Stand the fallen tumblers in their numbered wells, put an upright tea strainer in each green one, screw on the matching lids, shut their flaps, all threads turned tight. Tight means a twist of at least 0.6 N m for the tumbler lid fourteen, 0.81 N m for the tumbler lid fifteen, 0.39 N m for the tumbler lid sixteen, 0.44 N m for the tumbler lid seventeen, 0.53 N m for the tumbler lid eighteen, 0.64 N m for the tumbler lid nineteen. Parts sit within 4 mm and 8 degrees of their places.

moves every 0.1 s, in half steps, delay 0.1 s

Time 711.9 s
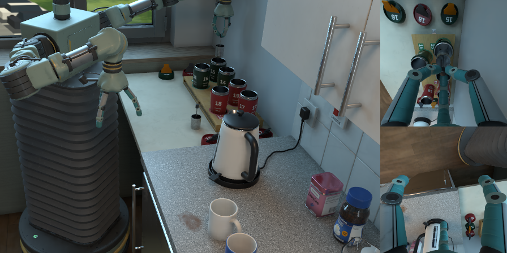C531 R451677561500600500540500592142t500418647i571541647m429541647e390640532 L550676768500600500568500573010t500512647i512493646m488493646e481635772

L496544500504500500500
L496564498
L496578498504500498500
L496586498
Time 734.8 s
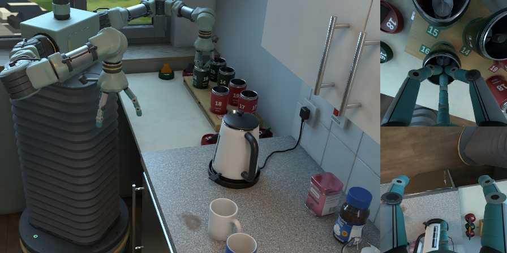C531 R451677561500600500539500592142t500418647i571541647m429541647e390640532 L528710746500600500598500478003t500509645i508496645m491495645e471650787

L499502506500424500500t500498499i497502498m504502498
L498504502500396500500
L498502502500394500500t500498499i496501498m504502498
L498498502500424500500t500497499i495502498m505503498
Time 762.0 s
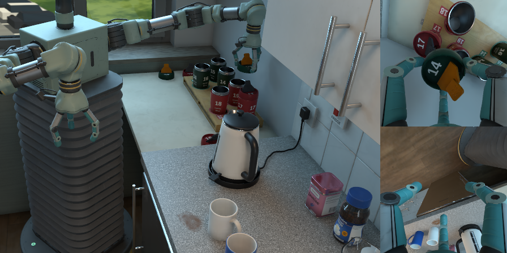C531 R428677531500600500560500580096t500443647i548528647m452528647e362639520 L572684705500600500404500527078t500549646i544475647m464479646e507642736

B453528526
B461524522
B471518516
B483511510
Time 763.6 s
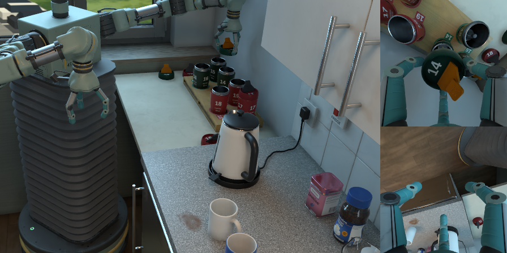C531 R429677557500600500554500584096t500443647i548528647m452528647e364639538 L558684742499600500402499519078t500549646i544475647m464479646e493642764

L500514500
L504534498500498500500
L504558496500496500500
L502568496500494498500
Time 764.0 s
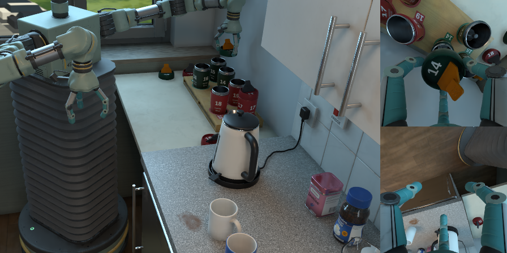C531 R429677557500600500554500584096t500443647i548528647m452528647e364639538 L558688742499600500402499518078t500549646i544475647m464479646e494645764

L498560498500494498500
L496540500
L496518500i461522486m535520485
L496504500498498500500
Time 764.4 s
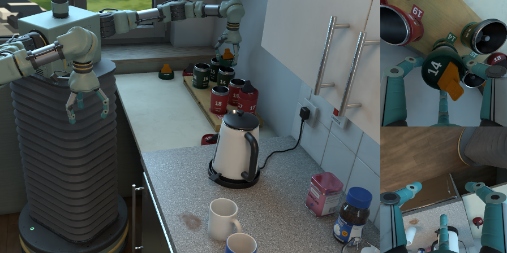C531 R429677557500600500554500584096t500443647i548528647m452528647e364639538 L559698741500600500401500515078t500549646i544475647m464479646e493650765

hold
hold
hold
L496506502
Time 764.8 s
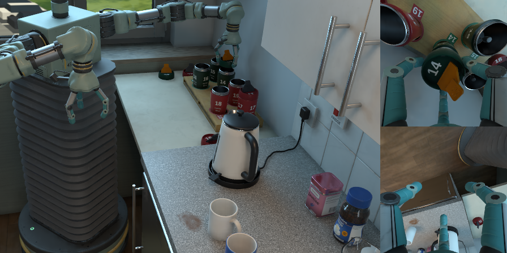C531 R429677557500600500554500584096t500443647i548528647m452528647e364639538 L559699741500600499401500514078t500549646i543474647m464479646e493650765

L496514502
L496526502
L496530502
L496534502
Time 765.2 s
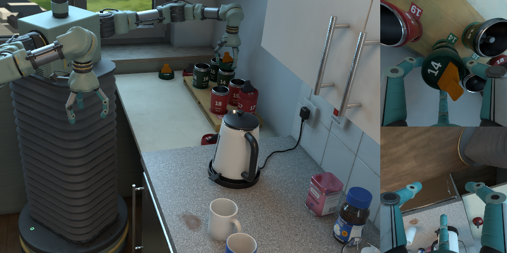C531 R429677557500600500554500584096t500443647i548528647m452528647e364639538 L559703741500600500401500514078t500549646i543474647m464479646e493653766

L496530500
L496524500
L496520500500502500500
L498518500500510500500
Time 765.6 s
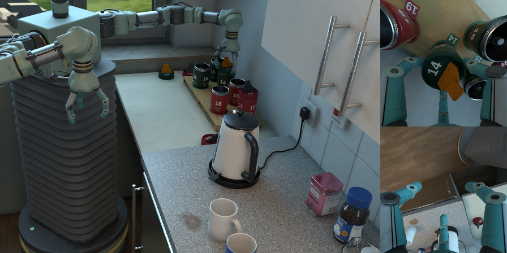C531 R429677557500600500554500584096t500443647i548528647m452528647e364639538 L559708741500600499401500515078t500549646i543474646m464479646e493655767

L498522500502524500500
L500524498502554500500
L500524498502584500500
L502524498502610500500
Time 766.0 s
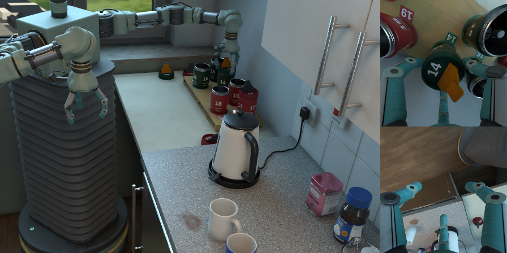C531 R428677557500600500554500584096t500443647i548528647m452528647e364639538 L559709741501600499409501541078t500548646i542473646m463479646e493655766

L502522496502624502500
L500522496502632502500
L500522496502634500500
L498522496500634500500
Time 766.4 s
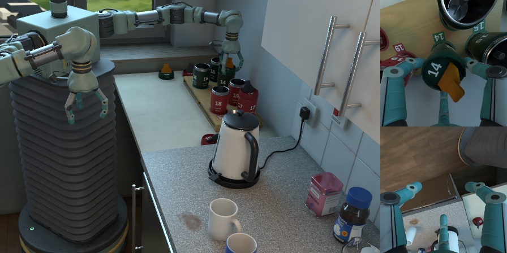C531 R428677557500600500554500584096t500443647i548528647m452528647e365640538 L559709740500600500463500593078t500549646i542474646m462480646e494654765

L496522496500632500500
L496522496500632502500
L494520495502634500500
L494522495500634500500
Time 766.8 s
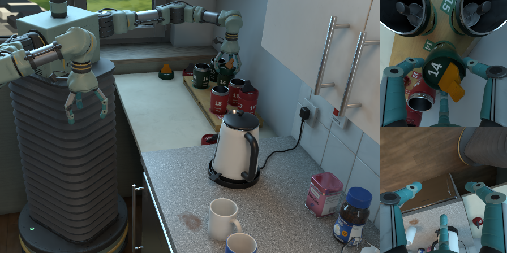C531 R428677557500600500554500584096t500443647i548528647m452528647e365639538 L559709739500600500542500591078t500549646i542474646m463480646e494652765

L492522497500634500500
L492522501500632502500
L490524503502634502500
L490524503500634502500
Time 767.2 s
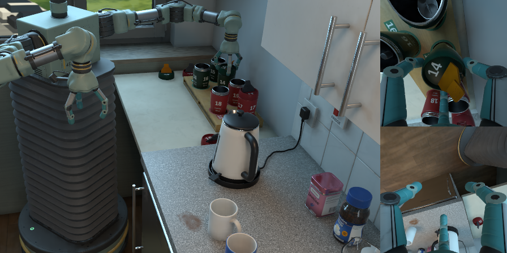C531 R428677557500600500554500584096t500443647i548528647m452528647e365639538 L558709738501600500595499532078t500549646i542474646m463480646e493651766

R502498502 L490526503500634502500
L489526505500632502500
L491526507500632502500e495500506
L491528507500632502500e498496504
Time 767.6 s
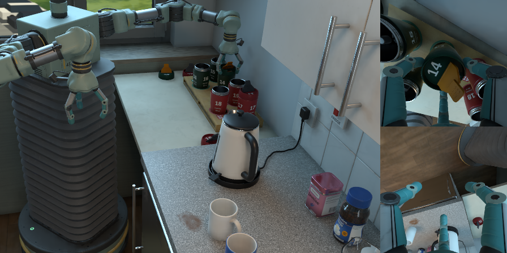C531 R428677557500600500554500584096t500443647i548528647m452528647e365639538 L557709739501600500588499453078t500549646i543475646m464479645e492650767

L491528509502632502500
L493528509502630502500
L493528509502622504500
L495528509502598504500
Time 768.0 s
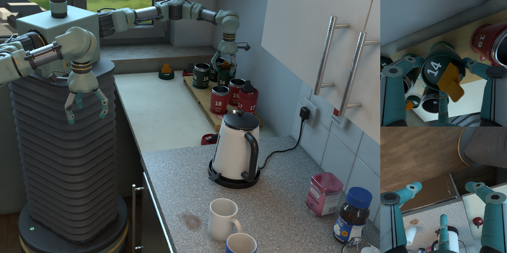C531 R428677557500600500554500584096t500443647i548528647m452528647e365639538 L557710739502600500529499404078t500548646i544474646m465478645e491649768

L495526507502570504500
L493516505502538504500
L493508505502518504500t500477496i471518493m527516491
L496500504t500492499i489506499m510506498
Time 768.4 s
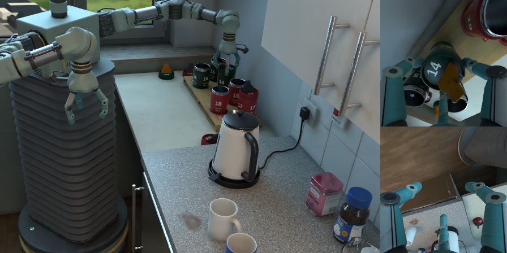C531 R429677557500600500554500584096t500443647i548528647m452528647e365640538 L557709740501600500499500400078t500548646i543474646m464478645e491648768

L496494504t500501500i500499500m499500500
L494494503t500502500i501499500m499500500
L494494503t500503500i502498500m498499500
Lt500503500i503498500m498498500
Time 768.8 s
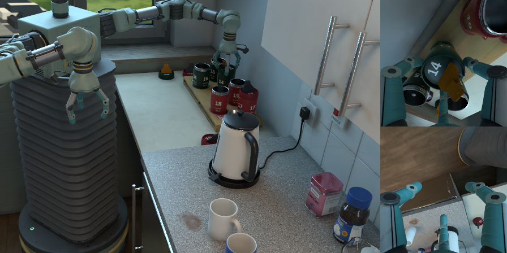C531 R429677557500600500554500584096t500443647i548528647m452528647e364639538 L556709740500600500498500400083t500552646i546472646m462478646e491648768

Lt500507500i507497500m489493500
Lt500506501i505499501m489494501
Lt500503501i501500501m492496501
hold
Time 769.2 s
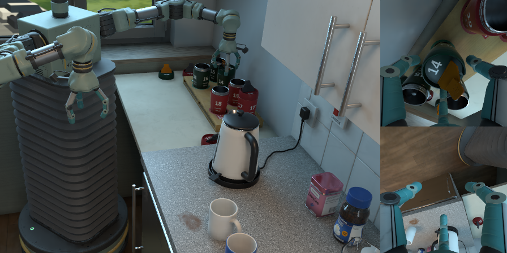C531 R429677557500600500554500584096t500443647i548528647m452528647e364639538 L556709741500600500498500400099t500558646i550470647m451472647e491648768

L496492500t500499500i499501500m499500500
L496482500
L494466499t500499500i499501500m500501500
L490442497t500499500
L484422500
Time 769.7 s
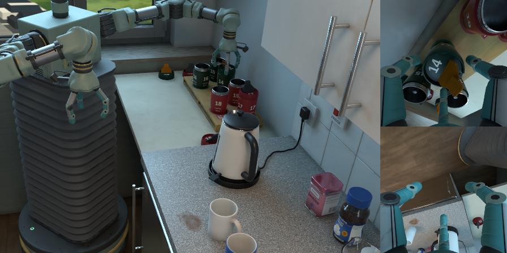C531 R429677557500600500554500584096t500443647i548528647m452528647e364639538 L556706741500600500498500400098t500557646i549471647m451472647e491646768

L475412509500496500500
L463410528500484500500
L444414550500464500500
L431420575500440500500
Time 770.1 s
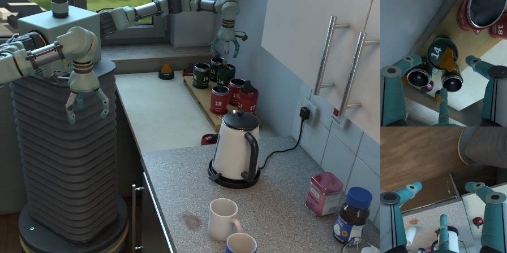C531 R429677557500600500554500584096t500443647i548528647m452528647e364639538 L552691743500600500503500400097t500556646i549472647m451472647e486641773

L429434596500418500500
L437450613500400500500
L451470629500392502500
L464486639500388502500
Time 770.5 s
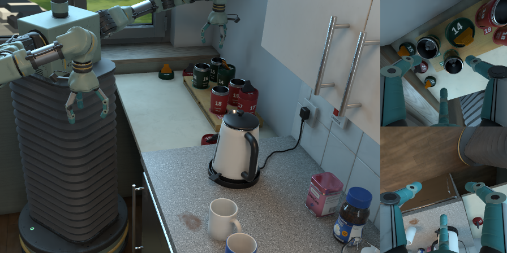C531 R429677557500600500554500584096t500443647i548528647m452528647e364639538 L540680761501600500552499415097t500556646i549472647m451472647e476644786

L473500644500386502500
L480514637502386502500
L488536621502386502500
L499558599502388502500
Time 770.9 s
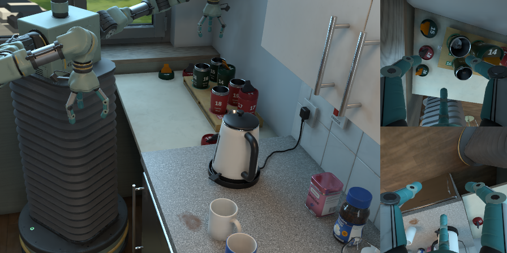C531 R429677557500600500554500584096t500443647i548528647m452528647e364639538 L536680785500600499595499468097t500556646i549472647m451472647e471650791

L510584570504394500500
L519600548504398500500
L524616535502398500500
L529624529500396498500
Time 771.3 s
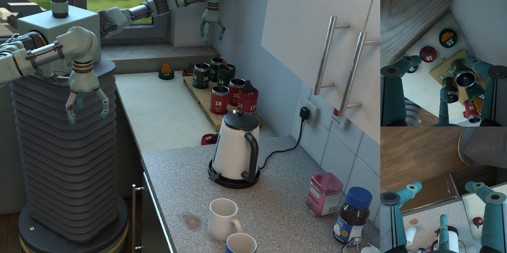C531 R429677557500600500554500584096t500443647i548528647m452528647e364639538 L539696798499600500594501533097t500556646i549472647m451472647e471654791

L529622526500400498500
L526610521502408498500
L518584516502430498500
L511556509500452498500
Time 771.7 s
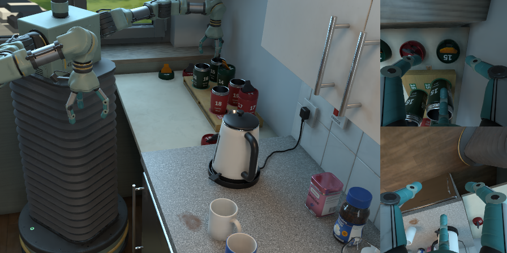C531 R429677557500600500554500584096t500443647i548528647m452528647e364639538 L544718802499600500559501580097t500556646i549472647m451472647e476655787

L506526505500476496500
L500508502500490498500
hold
hold
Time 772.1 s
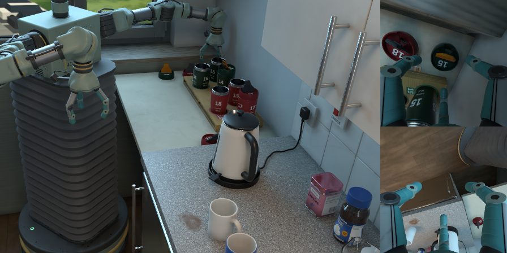C531 R429677557500600500554500584096t500443647i548528647m452528647e364639538 L545724804500600500546500589097t500556646i549472647m451472647e478656785

hold
L498508500
L500524500
L500546502
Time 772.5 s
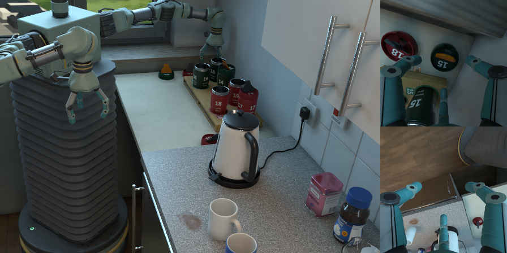C531 R429677557500600500554500584096t500443647i548528647m452528647e364639538 L546726804500600500546500589097t500556646i549472647m451472647e479656785

L500562500
L500560502
L498548500t500497500i497502500m504502500
L496534500t500496500i496503500
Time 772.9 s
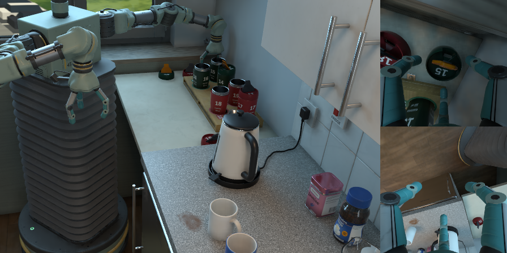C531 R429677557500600500554500584096t500443647i548528647m452528647e364639538 L546737804499600500546500589095t500556646i548472647m452473647e482660781

L496526498i496503500m505502500
L496516498t500497500i496503500m505502500
L496508500t500497500i496502500m504502500
L496502500t500500501i499500500m504503500
